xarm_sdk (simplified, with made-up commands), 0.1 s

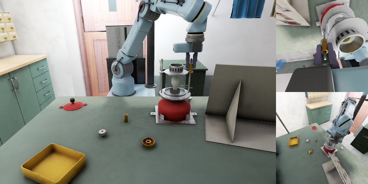R 480 349 225, 0 1 -100, 0 -100 -1, 14. Base. Camera 1184 180 405, -92 -7 -39, -6 100 -3
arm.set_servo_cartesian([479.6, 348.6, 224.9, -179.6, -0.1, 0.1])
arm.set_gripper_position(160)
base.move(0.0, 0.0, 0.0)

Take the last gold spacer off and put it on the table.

arm.set_servo_cartesian([479.5, 348.6, 237.8, -179.6, -0.1, 0.0])
arm.set_gripper_position(0)
base.move(0.0, 0.1, 0.0)
